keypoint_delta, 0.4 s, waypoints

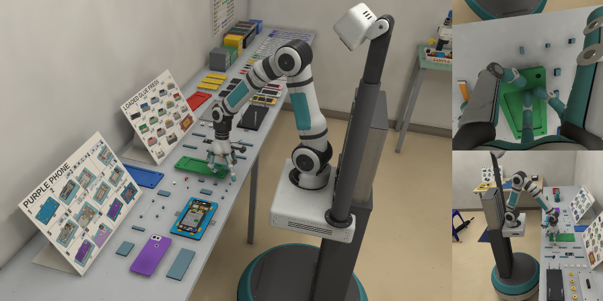R -15 1010 1312, -3 98 -21, -99 -7 -15, 19, tips 0 -17 133, 113 -36 129, 10 14 132, -10 14 132, -114 -37 128. Base. Camera 1033, 0 57 82, 100 -1 0

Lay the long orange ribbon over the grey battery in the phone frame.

R498479500506502510497502506t500500500i500500500m500500500r500500500l500501499 B500500500
